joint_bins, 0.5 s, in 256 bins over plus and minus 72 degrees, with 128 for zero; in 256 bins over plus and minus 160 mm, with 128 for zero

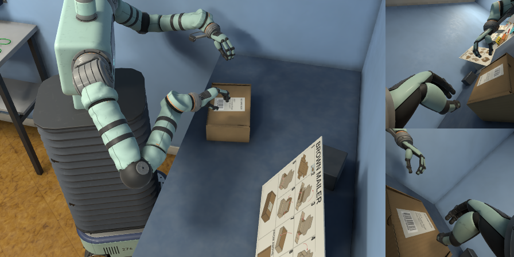R joints 24 57 -44 136 7 -60 82, 448 -137 143, 55 22 -81, 75 30 59, 31, tips 13 17 105, 18 60 106, 3 61 106. L joints 27 39 -18 103 104 -48 -32, 514 113 156, 31 -56 -77, -37 67 -64, 14, tips 13 -26 105, 17 -53 106, 3 -53 105. Torso joints 260. Base. Camera 276 -1290 1173, 4 71 -70, 99 -10 -4

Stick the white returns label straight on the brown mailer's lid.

109 162 150 130 124 160 138 95 128 128 128 128 128 128 128 128 128 128 128 128 128 128 128 128 45 128 128 128 128 128 128 128 128 128 128 128 128 128
